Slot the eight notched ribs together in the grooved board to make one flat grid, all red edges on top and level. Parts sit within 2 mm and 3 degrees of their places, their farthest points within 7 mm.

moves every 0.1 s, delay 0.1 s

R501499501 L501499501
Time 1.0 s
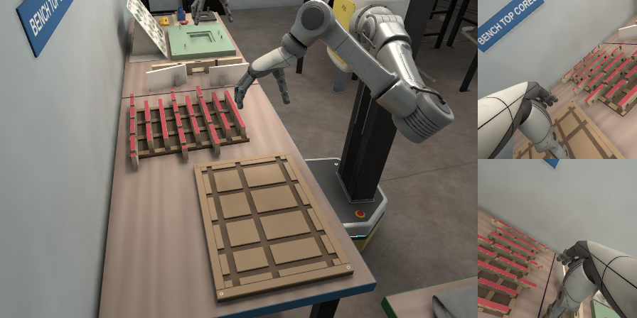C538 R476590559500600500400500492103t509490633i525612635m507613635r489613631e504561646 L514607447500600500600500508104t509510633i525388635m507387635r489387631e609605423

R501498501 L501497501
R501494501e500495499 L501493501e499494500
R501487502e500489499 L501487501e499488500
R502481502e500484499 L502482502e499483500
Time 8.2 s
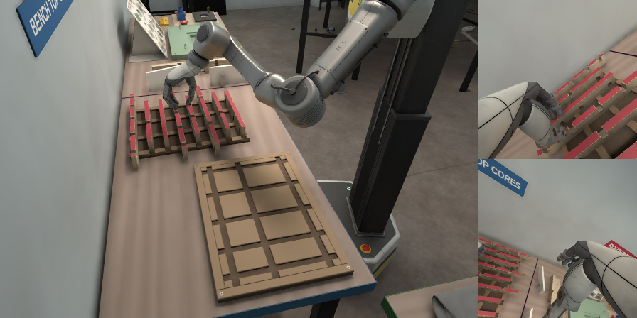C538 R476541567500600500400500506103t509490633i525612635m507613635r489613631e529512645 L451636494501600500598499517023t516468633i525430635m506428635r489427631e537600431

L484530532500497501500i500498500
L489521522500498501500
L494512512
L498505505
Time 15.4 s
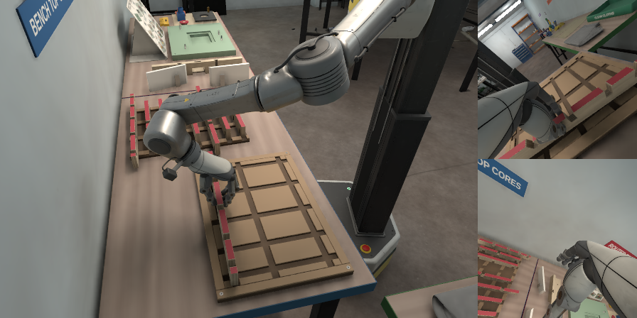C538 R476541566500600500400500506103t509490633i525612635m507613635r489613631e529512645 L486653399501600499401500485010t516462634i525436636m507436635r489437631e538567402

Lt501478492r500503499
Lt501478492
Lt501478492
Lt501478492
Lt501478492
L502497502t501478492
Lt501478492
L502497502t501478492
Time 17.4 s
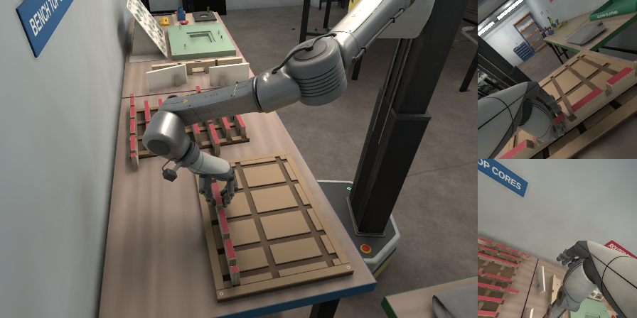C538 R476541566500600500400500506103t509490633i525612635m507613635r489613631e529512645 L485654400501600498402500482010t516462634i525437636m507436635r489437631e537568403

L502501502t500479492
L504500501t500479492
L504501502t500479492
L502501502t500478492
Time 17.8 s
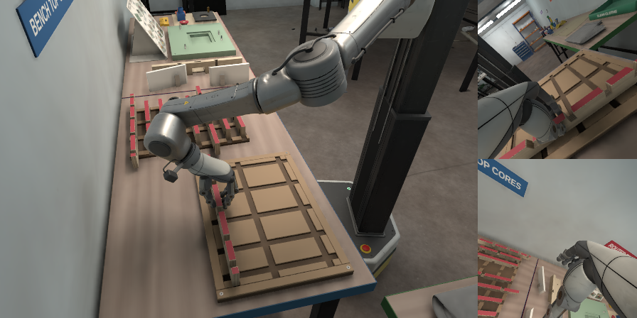C538 R476541566500600500400500506103t509490633i525612635m507613635r489613631e529512645 L485655400500600497402499482010t516462634i525437636m507436635r489437631e538568403

L500501501t500478492
L500501501t500479492
L501501501t500479492
Lt500479492
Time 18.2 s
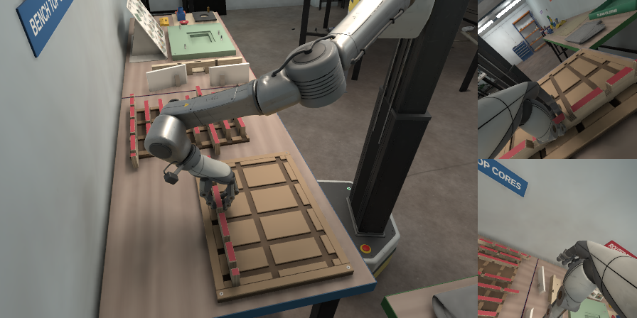C538 R476541566500600500400500506103t509490633i525612635m507613635r489613631e529512645 L485656400500600497402499482010t516462634i525436636m507436635r489437631e537569404

L501501501t500479492
Lt500479492m499505498
Lt500479492
Lt500479492
L502502501t500489497i499507498m500503499r500502499
L502501501t500501500i500501500m501500500r500501500
Li500499500r500499500
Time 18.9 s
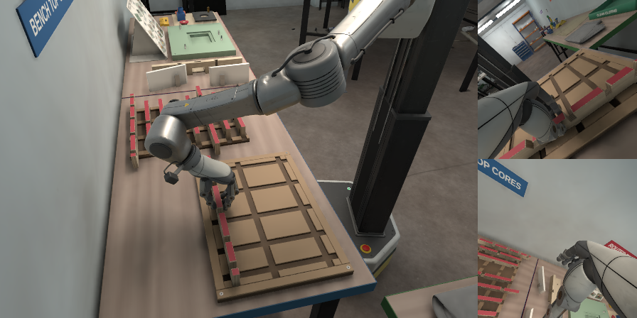C538 R476541566500600500400500506103t509490633i525612635m507613635r489613631e529512645 L485657400500600497402499483010t516463634i525436636m506436635r489437631e537569404

L501500501m500499500
Lt500500499i500499500m500499500r500498500
L501497501i500499500m500498500r500498500
L502493501t499504500i500495500m500495500r500495500
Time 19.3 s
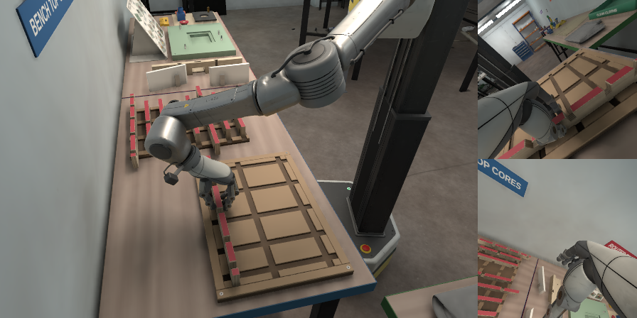C538 R476541566500600500400500506103t509490633i525612635m507613635r489613631e529512645 L485657400500600497402499483014t516465634i525434636m507435635r489435631e537569404

L502487501t499506500i500492499m500493500r500493500
L502482501i500494499m500495500e497490497
L501479501i500498499
L501478501500499500500
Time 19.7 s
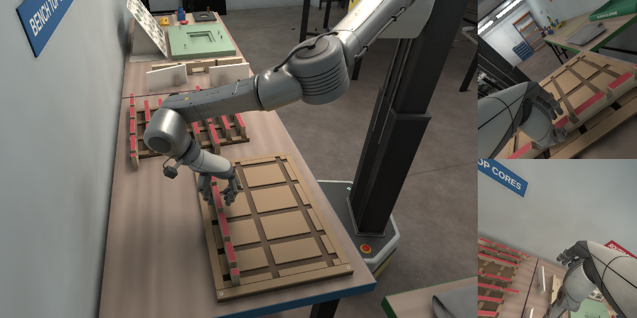C538 R476541566500600500400500506103t509490633i525612635m507613635r489613631e529512645 L485653400500600497402499483025t515470634i525428635m507428635r489429631e538566402

L500479503500498500500i500501500
L497483506500495500500
L492490512501490500500
L487495519501484500500
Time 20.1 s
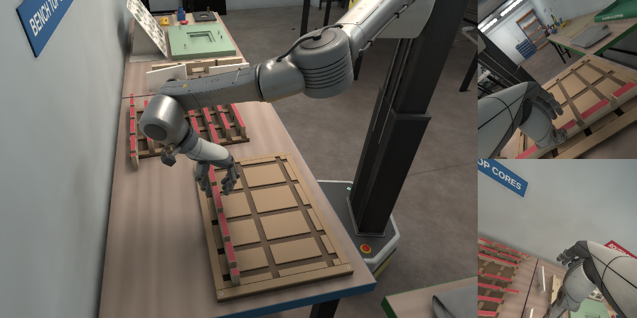C538 R476541566500600500400500506103t509490633i525612635m507613635r489613631e529512645 L484644401500600497403499477026t515471634i525428635m507428635r489428631e539562400

L481498526500477500500
L475498532500470500500
L470499539501464500500
L468499543501461501500e483505520
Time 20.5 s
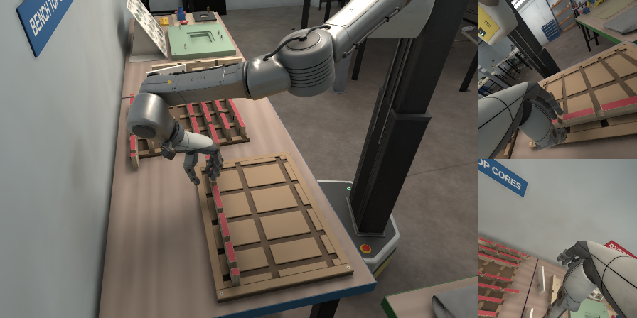C538 R476541566500600500400500506103t509490633i525612635m507613635r489613631e529512645 L474644413501600497418500442026t515471634i525428635m507428635r489428631e533564406

L466498545500458501500e488503515
L465498546500457501500e492504511
L465498546501457501500e497505506
L465498546501457502500e501506501
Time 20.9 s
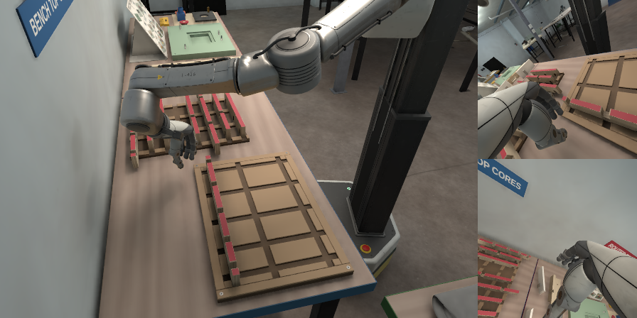C538 R476541566500600500400500506103t509490633i525612635m507613635r489613631e529512645 L461644430503600498460499408026t515471634i525428635m507428635r489428631e528566412

L464499546500457502500e502506501
L464499546500456502500e501504501
L465499546500457503500
L466498545500458503500
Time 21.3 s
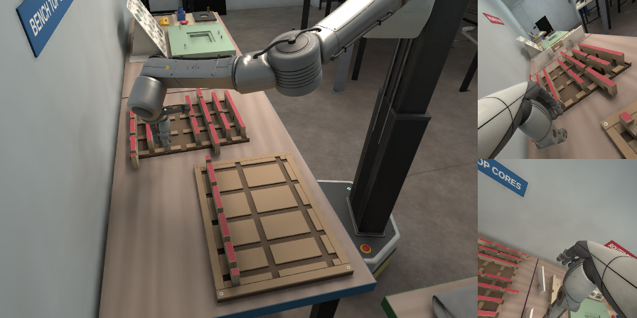C538 R476541566500600500400500506103t509490633i525612635m507613635r489613631e529512645 L443644451503600499531498405026t515471634i525428635m507428635r489428631e528567412

L467498544500459503500
L467498545500460503500e490515523
L467499547500459503500e487528536
L466500547500458503500e484532549
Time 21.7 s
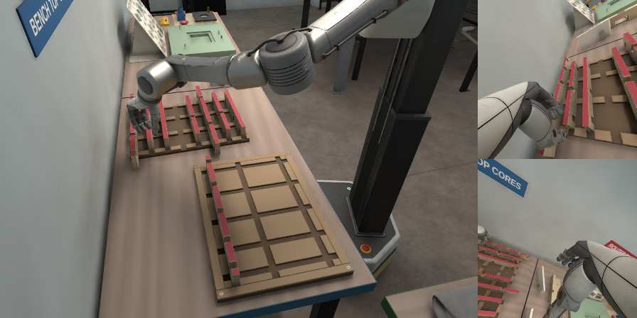C538 R476541566500600500400500506103t509490633i525612635m507613635r489613631e529512645 L428644470503600500580498440026t515471634i525428635m507428635r489428631e525569418

L466501546499459503500
L468502543498462502500
L473505537498467502500
L479505529498473502500
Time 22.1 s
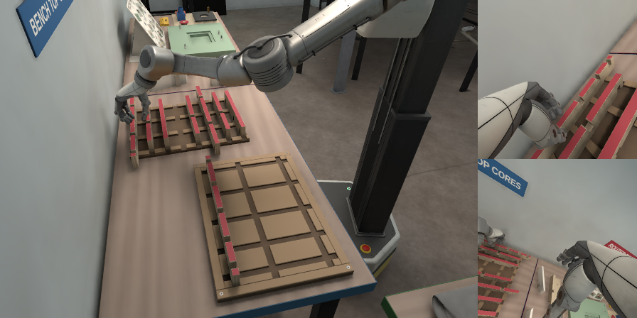C538 R476541566500600500400500506103t509490633i525612635m507613635r489613631e529512645 L413645489502600501600498494026t515471634i525428635m507428635r489428631e517580441

L486506521499480502500
L492505513499487502500
L497504506
L500502502499498501500
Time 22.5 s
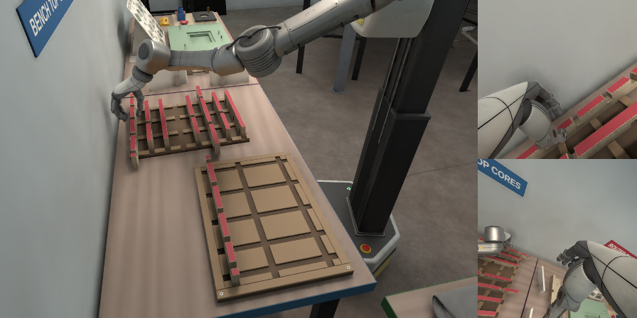C538 R476541567500600500400500506103t509490633i525612635m507613635r489613631e529512645 L407648497500600501598499521026t515471634i525428635m507428635r489428631e513581464

L501500500
hold
hold
hold
hold
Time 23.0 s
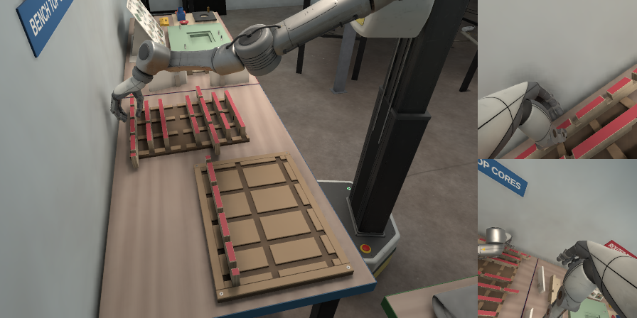C538 R476541567500600500400500506103t509490633i525612635m507613635r489613631e529512645 L406648497500600500598500521026t515471634i525428635m507428635r489428631e513581467

hold
L503499498
hold
hold
hold
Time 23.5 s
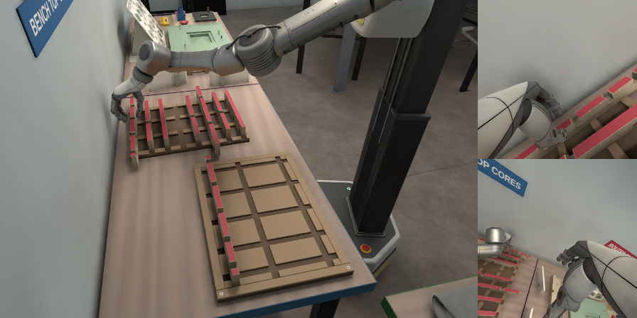C538 R476541567500600500400500506103t509490633i525612635m507613635r489613631e529512645 L406649497500600500598500521026t515471634i525428635m507428635r489428631e513582466

L502501499500499500500
L502504498m500501500r500501500
L502508498m499500500r500503500
L502512499t500496500i499502500m500501500r500505500
L502513499t500500501i500500501r500501500
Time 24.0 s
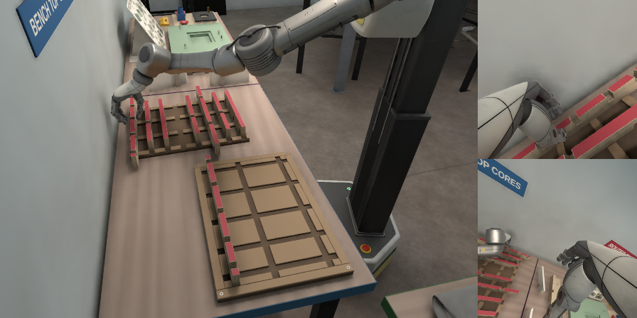C538 R476541567500600500400500506103t509490633i525612635m507613635r489613631e529512645 L406651496500600500598500522026t515471634i525428635m507428635r489429631e513582468

L502512500t500497500i500503500m500504500r500502500
L503508499t501496500i500505500m500504500r500504500
L503504500i500506500m500505500
L503502499t501496500i500505500m500505500r500504500
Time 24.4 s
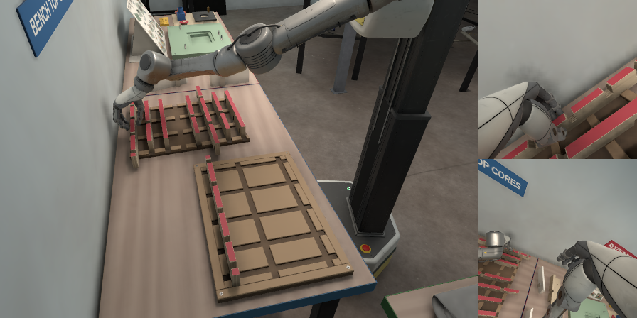C538 R476541567500600500400500506103t509490633i525612635m507613635r489613631e529512645 L406656496500600500598500522019t516467634i525432635m506432635r489433631e513583473

Lt500497500i500505500m500505500r500504500
Lt500501500i500506500m500505500r500504500
L504499499t500497499i500502499m500501500r500505500
Lt501487496i499505497m500501498r500501500
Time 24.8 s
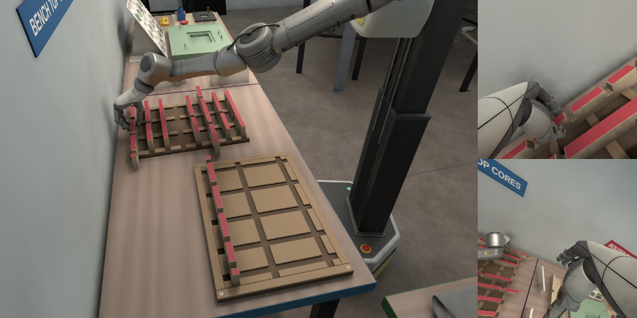C538 R476541567500600500400500506103t509490633i525612635m507613635r489613631e529512645 L406657496500600500598500522012t516466634i525437636m507437635r489438631e513583475

Lt502478493i498509496m500503498r500502499
Lt502477492i498511496m500505498r500504498
Lt502478492
Lt502479493i498512496
Lt502479493
Lt502479492
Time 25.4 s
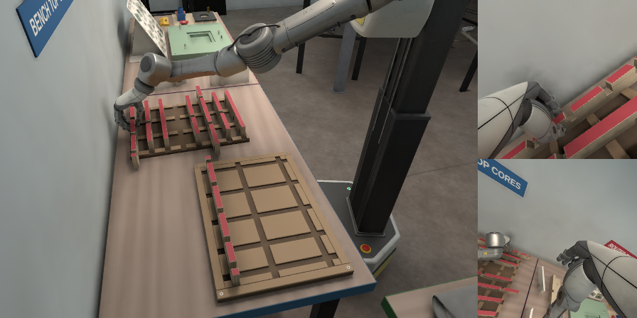C538 R476541567500600500400500506103t509490633i525612635m507613635r489613631e529512645 L406658496500600500598500522010t516463634i524437635m507437635r489438632e513583475

L504498500t502479492
Lt502479492
L504498499t502479492
Lt502479492
L504498499t502479492
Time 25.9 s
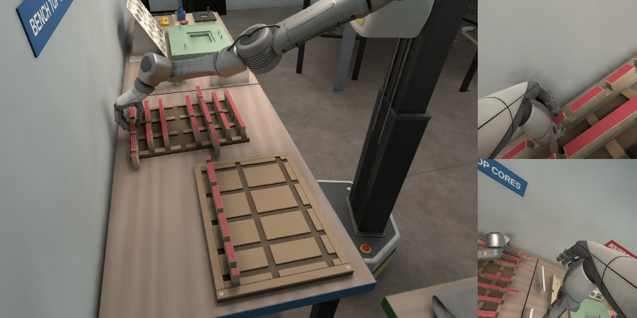C538 R476541567500600500400500506103t509490633i525612635m507613635r489613631e529512645 L406658496500600500598500522010t516463634i524437635m507437635r489438632e514584474

L504496499t501479492
L504492499t501479492m499506497
L503483499t501479492
L503472499t501479492
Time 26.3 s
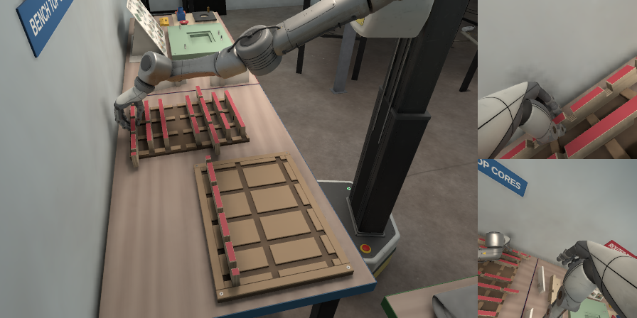C538 R476541567500600500400500506103t509490633i525612635m507613635r489613631e529512645 L406656496500600500598500522010t516463634i524437635m506437635r489438632e514584472

L503465500t501479492i499512495m500505498e494488483
L503463499t501479492i499513495
L504462498500502499500t501479492
L507463496500504499500t501479493
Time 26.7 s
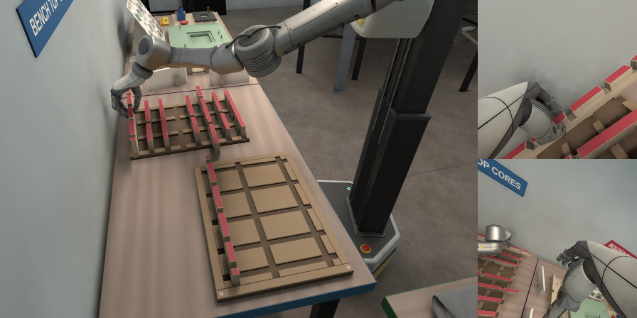C538 R476541566500600500400500506103t509490633i525612635m507613635r489613631e529512645 L407642496499600500598501522010t516463634i525437635m507437635r489439631e512581463

L514469492500508500500t501479493
L523478486500515500500t501479492
L534488478501523499500t501479492
L544494471501530499500t501479492e525495433
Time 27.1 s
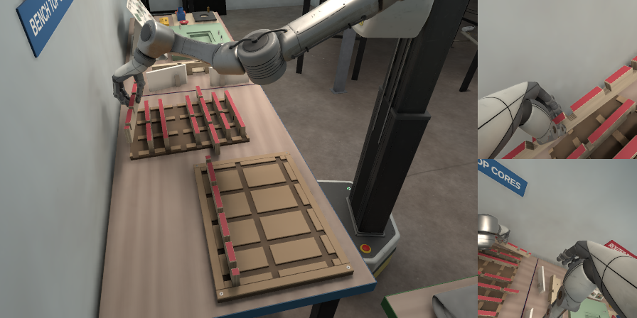C538 R476541567500600500400500506103t509490633i525612635m507613635r489613631e529512645 L414631492499600499600501505010t516463634i525437635m507437635r489439631e514578447

L553498466501536499500t501479492e532488428
L560499462501540499500t501479492e536480429
L564499460501543499500t501479492
L565499459501544498500t501479492
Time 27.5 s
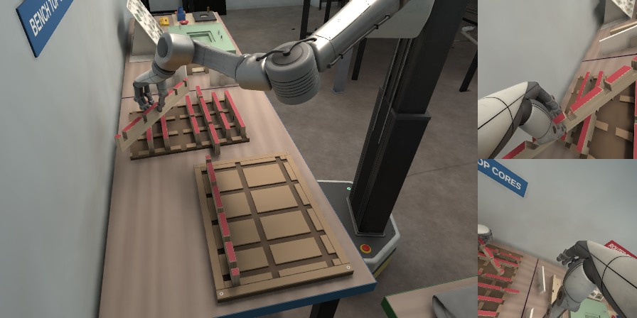C538 R476541566500600500400500506103t509490633i525612635m507613635r489613631e529512645 L437631477499600499588500453010t516463634i525437635m507437635r489439631e528574416

L565498459501544498500t501479492
L564498460501545498500t501479492
L564498460501545498500t501479492
L564497461501545498500t501479492
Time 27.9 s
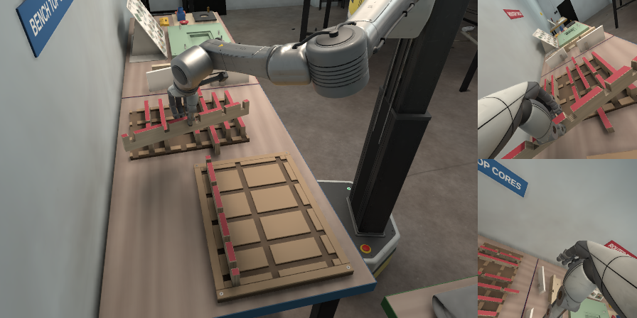C538 R476541566500600500400500506103t509490633i525612635m507613635r489613631e529512645 L464631459500600499541499409010t516463634i525437635m507437635r489439631e544559395

L565498461501544498500t501479492i498512495
L564498461500544498500t501479492
L564498460500545498500t500479492
L565498460500545498500t500479492
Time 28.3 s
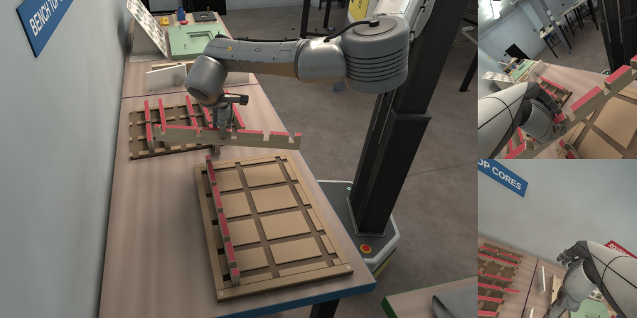C538 R476541566500600500400500506103t509490633i525612635m507613635r489613631e529512645 L491631442499600499477499403010t516463634i525437635m507437635r489439631e556552386

L565499461500544498500t500479492e519484490
L564499461499544498500t500479492e518480491
L561499462499542498500t500479492
L557499465499539498500t500480492
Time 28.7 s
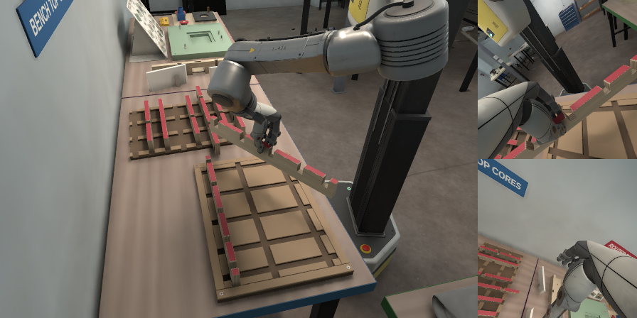C538 R476541566500600500400500506103t509490633i525612635m507613635r489613631e529512645 L518631425499600499423499437010t516463634i525437635m507437635r489439631e566544381

L549503471499533498500t500479492
L539510477499526499500t500479493
L527517484500518499500t500479493
L517521490500512499500t500479492
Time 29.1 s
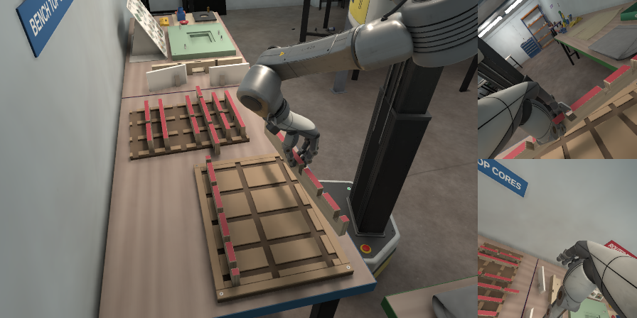C538 R476541566500600500400500506103t509490633i525612635m507613635r489613631e529512645 L537634413500600499403500477010t516463634i525437635m507437635r489439631e575537378

L510524495499506499500t500479492
L504525499499502500500t500479492
L502524501t500479492r500505498
L502522501t500479492
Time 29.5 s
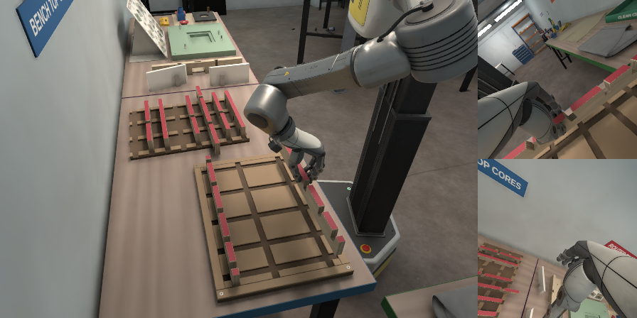C538 R476541566500600500400500506103t509490633i525612635m507613635r489613631e529512645 L540645411501600499401501484010t516463634i525437635m507437635r489439631e575543378

L502518501t500479492
L501511501t500479492
L501504501t500479492
Lt500479492
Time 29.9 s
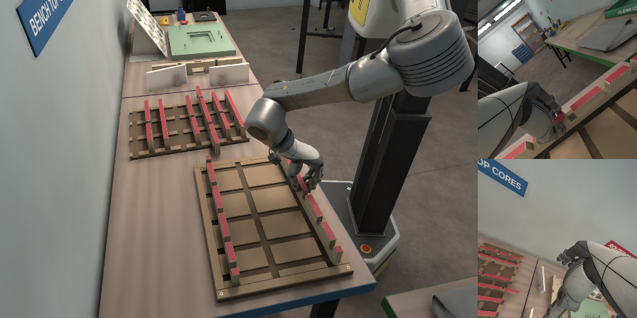C538 R476541566500600500400500506103t509490633i525612635m507613635r489613631e529512645 L540652411501600498401500484010t516463634i525437635m507437635r488439631e574550379

Lt500479492
Lt499479492
Lt499479492
Lt499479492
Lt499479492
Lt499479492
Lt499479492
L500499502t499479492i499512496
L499499502t499479492
Lt499479492
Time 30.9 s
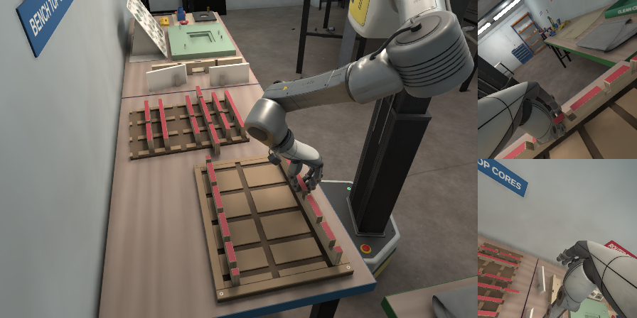C538 R476541566500600500400500506103t509490633i525612635m507613635r489613631e529512645 L540653411500600498401500484010t516463634i525437635m507437635r488439631e574550379

Lt499479492
Lt499479492
Lt499479492
Lt499479492
L501498502t499479492
L500498502499501500500t499479492
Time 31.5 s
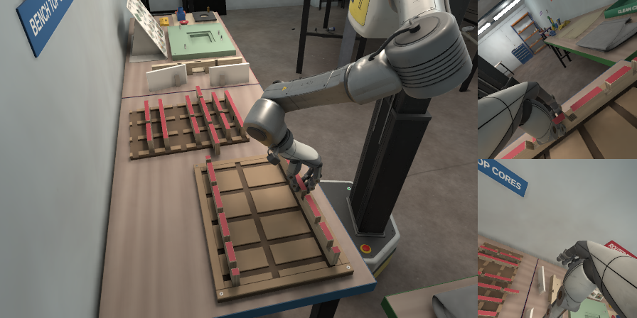C538 R476541566500600500400500506103t509490633i525612635m507613635r489613631e529512645 L540653411500600498401500484010t516463634i526437635m507437635r488439631e574550379

L500499502t499479492
L500501502499500500500t499479492
L500503502499500501500t499479492
L499503502t499479492m500504498
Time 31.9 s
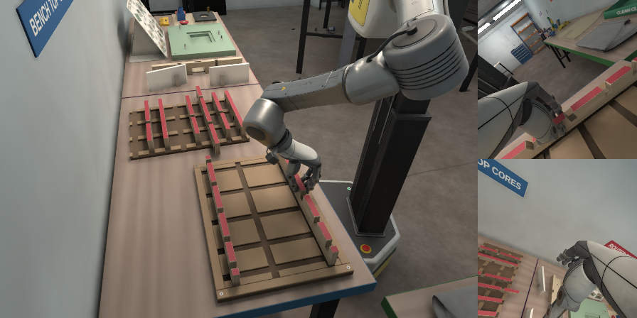C538 R476541566500600500400500506103t509490633i525612635m507613635r489613631e529512645 L539654412500600497401500485010t516463634i526437635m507437635r488439631e573551380

L500503501t499479492
L501502501t499479492
L502501501t499479492
L503500501t499479492
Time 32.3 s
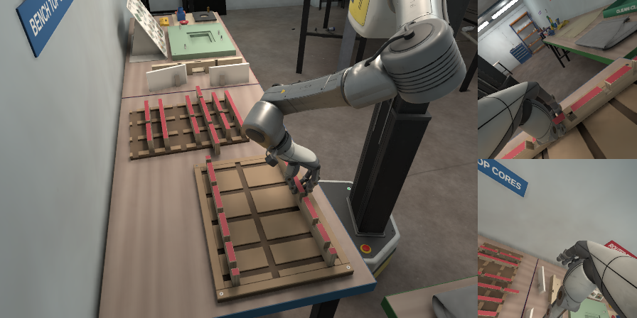C538 R476541566500600500400500506103t509490633i525612635m507613635r489613631e529512645 L539655412500600497401499485010t516463634i526437635m507437635r488439631e573553380

L503501501t499479492
L502501501t499479492
L500501501t499479492
L500501501t499479492
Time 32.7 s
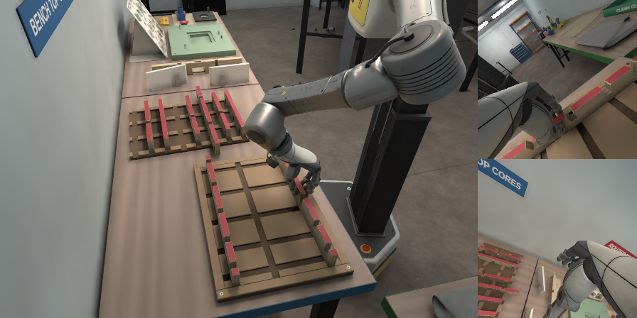C538 R476541566500600500400500506103t509490633i525612635m507613635r489613631e529512645 L539657412500600497401499485010t516463634i526437635m507437635r488439631e573553380

L501502501t499479492
L501502501t499479493
Lt499479493
Lt499479492m499504499
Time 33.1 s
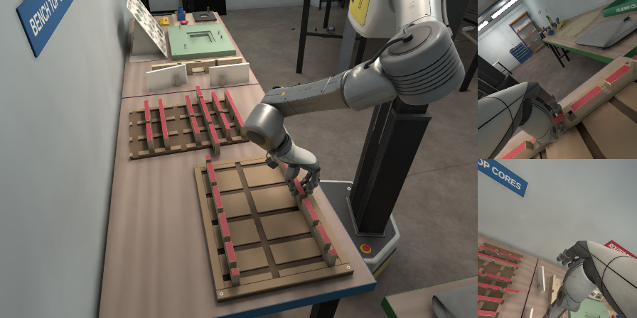C538 R476541566500600500400500506103t509490633i525612635m507613635r489613631e529512645 L539657412500600497401499485010t516463634i526437635m507437634r488439631e573554380

Lt499479492
Lt499479492
L501502501t499489497i499506498m500502499r500502499
Lt500500501i500501500m501500500r500501500
L501501501t500501500i500499500r500499500
Lm500499500
L501499501t500500499i500499499r500499500
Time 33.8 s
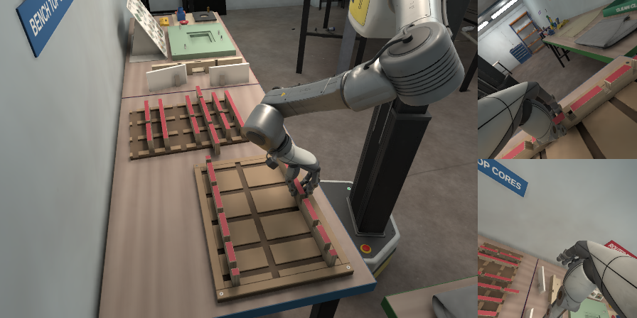C538 R476541566500600500400500506103t509490633i525612635m507613635r489613631e529512645 L539657412500600497401499485013t516465635i526436636m507437635r488439631e573554380

L501497501t500501500i500499500m500498500r500498500
L501493501t499504500i500495500m500495500r500494500
L501487501t499506500i499493500m500493500r500491500
L502482501t499504500r500492500
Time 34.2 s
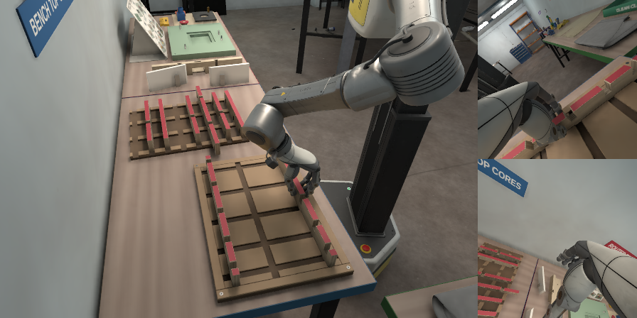C538 R476541566500600500400500506103t509490633i525612635m507613635r489613631e529512645 L539657412500600497401499485015t516466634i526434635m507435635r488437631e573554380

L501480501m500497500
L501479501
L500479503500498499500
L497483507500494499500
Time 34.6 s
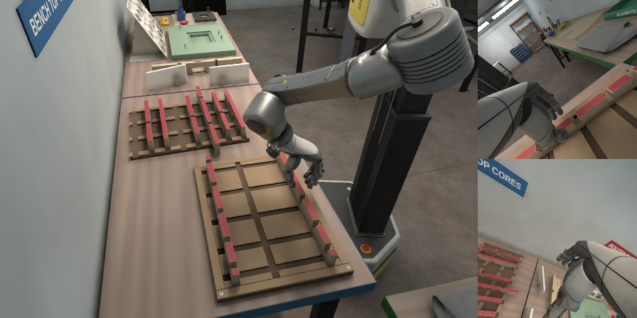C538 R476541566500600500400500506103t509490633i525612635m507613635r489613631e529512645 L539649412500600497401499485026t515471634i525428635m507429635r488427631e574548379

L494490513500490500500
L490496521500483500500
L486499529500476500500
L481500538501469500500
